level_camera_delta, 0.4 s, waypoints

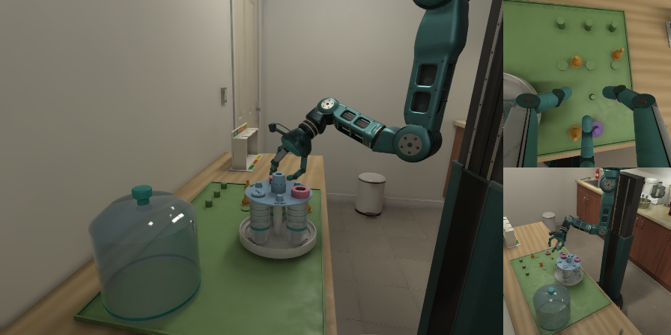R 90 290 894, -43 87 25, 66 11 74, 56, tips 0 -36 152, 31 18 152, -32 18 152. Base. Camera 421, 0 30 96, 100 1 0

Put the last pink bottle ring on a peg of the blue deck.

R515570614482499477501t500500500i500500500m500500500 B500500500
